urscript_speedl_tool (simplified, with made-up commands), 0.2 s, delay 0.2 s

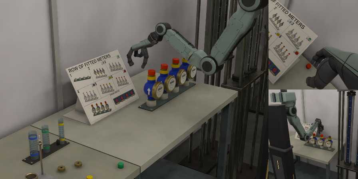R 20 768 2353, -9 99 4, -91 -10 41, 51, tips 19 21 148, 31 91 150, 8 92 150, -13 48 79. Base. Camera 941, 0 37 93, 100 0 0

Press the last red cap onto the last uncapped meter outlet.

speedl(in_tool([-0.043, 0.140, 0.141, -0.11, 0.02, -0.20]), a=5)
rq_move(142)
set_thumb([0.000, 0.000, 0.000])
set_index([0.000, 0.000, 0.000])
set_middle([0.000, 0.000, 0.000])
set_ring([0.000, 0.000, 0.000])
set_base([0.000, 0.000, 0.00])
